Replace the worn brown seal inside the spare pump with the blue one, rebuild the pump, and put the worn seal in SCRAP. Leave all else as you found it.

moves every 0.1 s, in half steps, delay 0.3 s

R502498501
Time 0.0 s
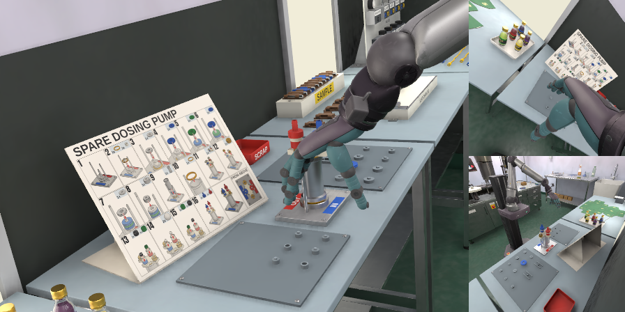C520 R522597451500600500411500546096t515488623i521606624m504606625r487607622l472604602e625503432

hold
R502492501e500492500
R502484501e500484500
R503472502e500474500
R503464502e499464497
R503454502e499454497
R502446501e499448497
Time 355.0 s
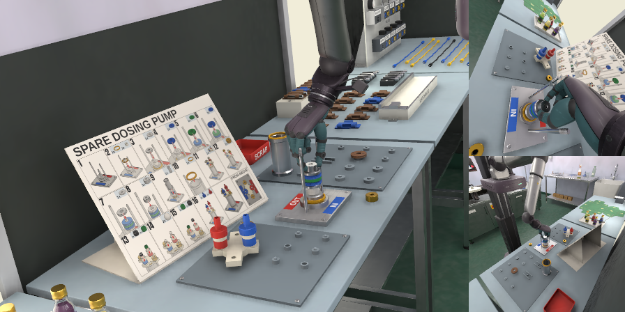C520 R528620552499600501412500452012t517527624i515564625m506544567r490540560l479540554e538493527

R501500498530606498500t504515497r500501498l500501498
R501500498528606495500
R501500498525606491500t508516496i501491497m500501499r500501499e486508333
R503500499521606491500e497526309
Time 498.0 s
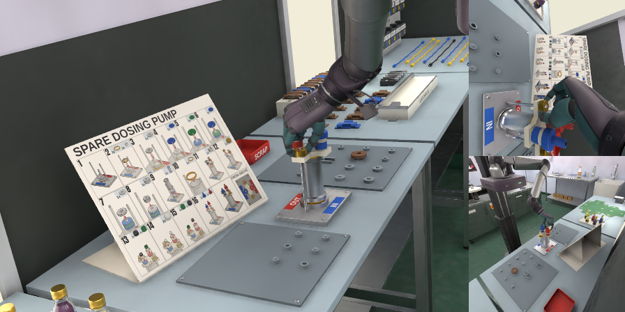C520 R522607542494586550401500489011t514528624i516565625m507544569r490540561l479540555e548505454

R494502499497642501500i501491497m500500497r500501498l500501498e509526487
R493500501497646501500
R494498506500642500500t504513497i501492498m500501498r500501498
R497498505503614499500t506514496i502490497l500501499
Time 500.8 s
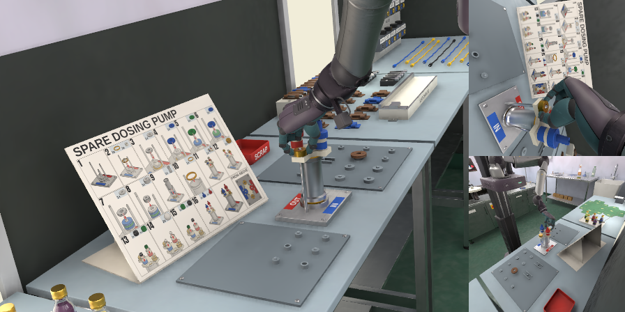C520 R522607542513586549404499528012t515527625i516564625m507544567r490540559l479540554e551500449

R497500510500642500500e464548558
R501500507500610500500
R504500505501568498500t503511497i501493498m500501499r500501500
R508500502501520498500t502504499i500498499m500500501r501500500
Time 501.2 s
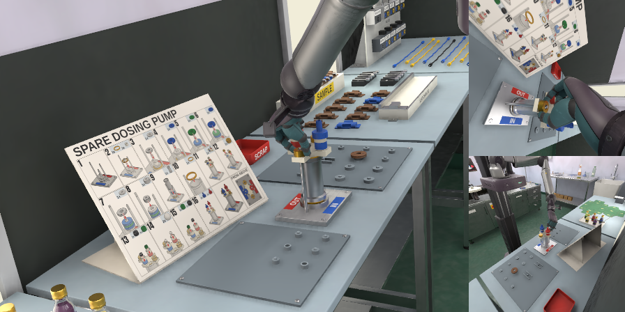C520 R522607543543587524451500587012t514527624i516564625m507544564r490541557l479541552e549505451

R508500498501478498500t500499500i500501500m500500501
R507502495500430500500t500496500i500503500
R509500491500394500500t500496500i501503500r499500500
R512500491500372500500i501502500
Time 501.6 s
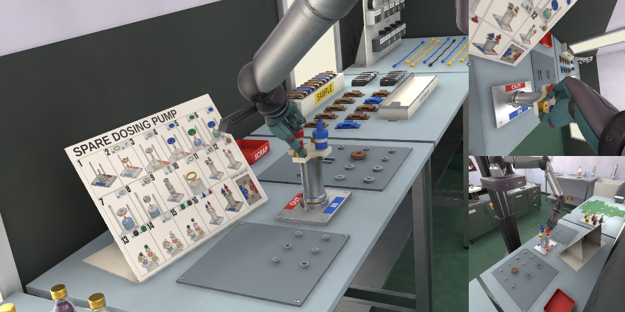C520 R522607543549587508484500599013t514527624i516565625m507544564r490541557l479541551e547507455

R509500491500362500500i501502501
R513498493502360501500t500499500r500500501l500499501
R513496493501360503500i499501500m500499505r500499504e482506524
R515498492499360502500t501506500i499496500m500500510r500499509l500498508e476546535
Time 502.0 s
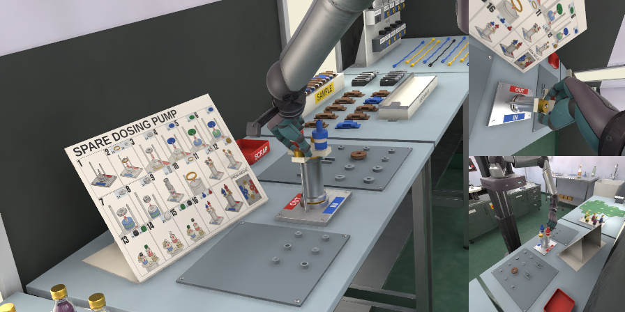C520 R522608543538586533435500576018t514523624i516568625m507544564r490541557l479541551e551501448

R518500492498358499500e475590550
R520500493496368498500e477610558
R519500494496406500500t500503499
R514500496496448500500t500507498i501495498m500500498r500501499l501500499
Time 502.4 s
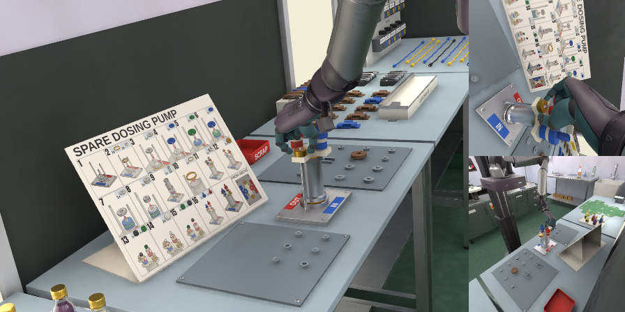C520 R522607543504586551400500509015t515525625i515567625m507543571r490540563l478539556e548506452

R507502499497486501500t500508498i501493498m500500497r500500497l501500497
R503502499499518502500t500511498i501489498m500500497
R496502500499562502500i502488498m500500497r500500497l501500497
R490500501500602500500t502511498i502487497m500500497r500500497e518404451
